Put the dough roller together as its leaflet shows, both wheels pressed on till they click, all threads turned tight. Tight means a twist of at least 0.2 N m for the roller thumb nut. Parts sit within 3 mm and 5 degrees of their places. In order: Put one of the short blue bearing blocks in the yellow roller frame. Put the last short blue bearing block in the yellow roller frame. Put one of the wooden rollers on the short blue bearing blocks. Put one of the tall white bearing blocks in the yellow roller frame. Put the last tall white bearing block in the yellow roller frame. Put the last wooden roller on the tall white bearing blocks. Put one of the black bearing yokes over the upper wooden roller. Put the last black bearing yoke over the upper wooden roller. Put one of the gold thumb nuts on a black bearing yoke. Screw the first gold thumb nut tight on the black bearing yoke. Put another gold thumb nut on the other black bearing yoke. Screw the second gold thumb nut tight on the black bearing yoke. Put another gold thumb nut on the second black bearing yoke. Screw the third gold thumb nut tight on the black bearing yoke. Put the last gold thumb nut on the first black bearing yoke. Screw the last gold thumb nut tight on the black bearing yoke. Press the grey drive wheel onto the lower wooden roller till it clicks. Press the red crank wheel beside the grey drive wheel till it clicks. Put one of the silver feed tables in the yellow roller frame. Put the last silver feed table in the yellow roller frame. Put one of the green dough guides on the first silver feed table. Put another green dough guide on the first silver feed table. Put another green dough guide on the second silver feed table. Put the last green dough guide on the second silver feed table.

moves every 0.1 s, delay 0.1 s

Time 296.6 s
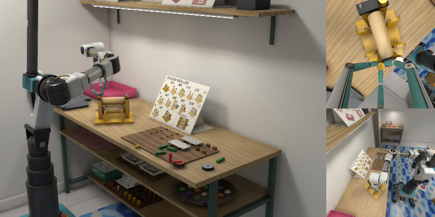C517 R397675892500600500427500432020t500484699i515508699m486509699e426610804

R499499499501575500500e499491499
R499499499500576500500
R499499499500576500500e497489499
R499499500500576500500t500512496i484493494m514490494
R499499500500576500500t500513495i482491493m516489493
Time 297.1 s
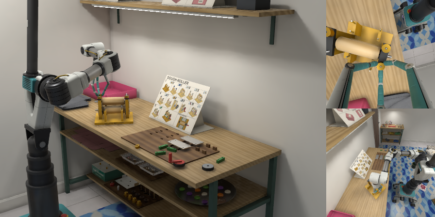C517 R397675892500600500403500526020t500484699i514508699m486509699e426607804

R499499500500576500500t500515495i480490493m518488493e495489500
R499499500500576500500t500510497i486494495m512492496
R499499500500576500500t500511496i484493494m513491495e495487499
R498499499500577500500t500513496i482492493m515490494
R499499500500577500500t500512496i484493494m513491495e493486499
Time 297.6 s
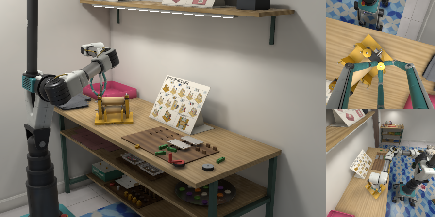C517 R397675892500600500472500596020t500484699i514508699m486508699e425602804

R499499500500576500500t500514495i482492493m515490494
R499499500500576500500t500515495i480491492m517489493
R499499500500576499500e491486499
R499499500500576500500t500513496i483492494m516491494
R499499500500576499500t500512496i485493494m514492495e488483499
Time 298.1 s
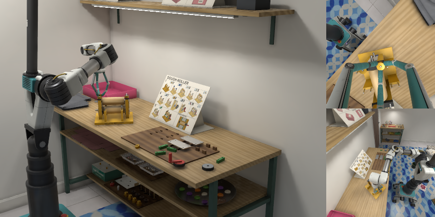C517 R397675892500600500568500573019t500484699i514508699m486507699e422596803

R499499500500577500500t500513496i483491494m516491494
R499499500500577500500t500512496i485493494m514492495e487483499
R499499500500577500500t500513496i483491494m516490494
R500499499500576499500t500515495i481490492m518489493
R499499500500572499500e484484499
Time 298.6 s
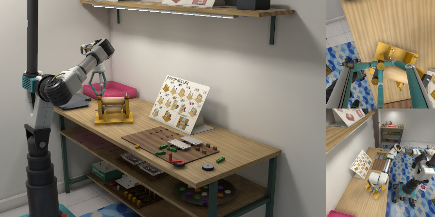C517 R397675892500600500598500478019t500484699i514508699m486508699e418590803

R499499500500553499500t500512496i483492494m515491494
R500499499500531500500t500510497i486494495m512492496
R500499499
hold
Rt500512496i484493494m513490494
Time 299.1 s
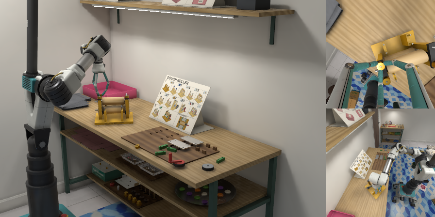C517 R397675892500600500571500429020t500484699i514508699m486508699e413585803

Rt500513496i482492494m515489494
Rt500511497i485494495m512491495
Rt500504499i495498499m504497499
R499498499501498500500t500499500i501500500m499500500
R499498499501495500500t500499500i501501500m499501500
R499499500500492500500t500498500i502501500m498501500
R499499500500484500500t500498500i502501500m498501500
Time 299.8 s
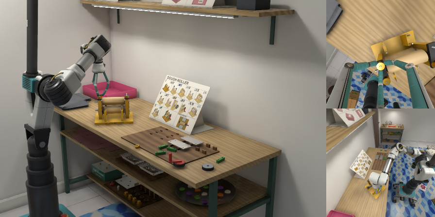C517 R397675892500600500572500430023t500482699i516508700m484509700e414585802

R499500500500473500500t500497500i502501500m498501500
R499500499500458500500t500498500m498501500e509511500
R500500498500445500500i501501500
R499499499500437500500i501501500
R499499499500433500500t500499500e511516501
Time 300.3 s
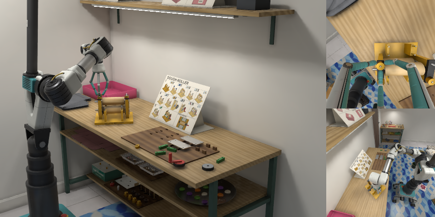C517 R397675892500600500593500464029t500479699i518509700m481511700e416588803

R499500499500431500500i500501500
R499499499500430500500i500501500
R499500499500430500500e509517502
R500500500500434500500
R499500500500451500500
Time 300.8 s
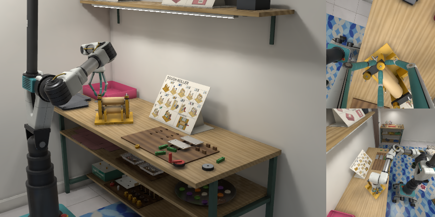C517 R397675892500600500584500553031t500478699i519511700m481511700e421594803

hold
hold
hold
hold
hold
